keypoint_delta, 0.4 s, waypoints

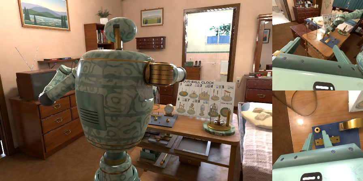R 104 402 1397, 16 90 42, 94 0 -34, 30. L -338 205 1385, 92 26 29, 27 11 -96, 110. Base. Camera 537, -1 23 97, 100 2 0

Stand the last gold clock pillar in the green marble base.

R510550523499499499499499499 L500500500 B500500500
